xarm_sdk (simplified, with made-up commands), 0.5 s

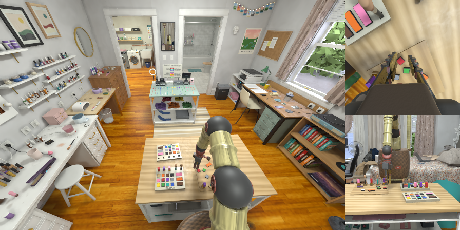R 540 -187 77, 0 0 -100, 81 -59 0, 34. Base. Camera 64 167 1092, 76 -20 -61, -25 -97 0
arm.set_servo_cartesian([540.4, -186.6, 76.6, -179.9, -0.2, 53.8])
arm.set_gripper_position(220)
base.move(0.0, 0.0, 0.0)

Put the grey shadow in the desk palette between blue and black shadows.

arm.set_servo_cartesian([451.9, -255.2, 71.7, -179.6, 0.2, 39.6])
base.move(-0.1, 0.0, 0.0)
